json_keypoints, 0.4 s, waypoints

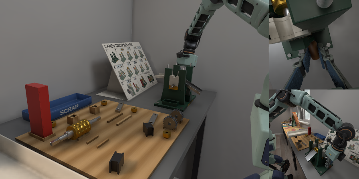R 415 -447 41, 5 21 -98, 100 -1 5, 21. Base. Camera 150 548 312, 47 -84 -28, -87 -49 3
{"arm": {"points": [409.1, -472.4, 158.2, 394.8, -446.7, 40.1, 436.1, -447.1, 42.2]}, "base": [0.0, 0.0, 0.000]}

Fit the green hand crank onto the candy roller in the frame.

{"arm": {"points": [390.0, -473.4, 158.9, 376.2, -447.5, 40.8, 416.0, -447.8, 42.9]}, "base": [-0.2, -0.1, 0.000]}
